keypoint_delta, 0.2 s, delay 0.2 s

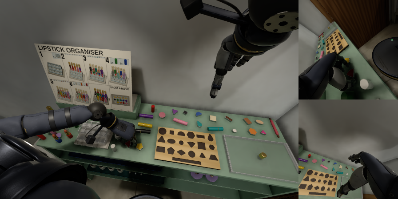R 173 226 272, 0 100 0, 41 0 91, 96, tips 15 -12 123, 21 106 124, 4 106 125, -13 107 122, -28 104 102. L -102 617 271, 0 100 -1, -98 0 22, 26, tips 15 -18 124, 15 -75 125, 6 -44 75, -10 -40 66, -21 -39 59. Base. Camera 641, 0 75 66, 100 0 0

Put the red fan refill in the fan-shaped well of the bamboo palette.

R500500500 L500506499495499502504499500t500500500i500500500m500500500r500500500l499500499 B500500500
